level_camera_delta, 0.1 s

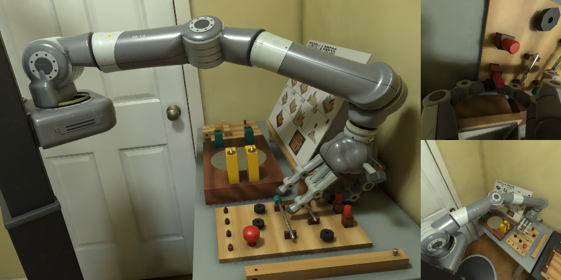R 236 438 661, -23 96 17, -96 -20 -18, 19, tips 0 -24 157, 30 112 168, 0 18 159, -30 115 165. Base. Camera 461, -4 36 93, 99 11 0

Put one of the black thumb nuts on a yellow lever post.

R499491500500499500483t500505498i500497502m500491497r500492505 B500500500
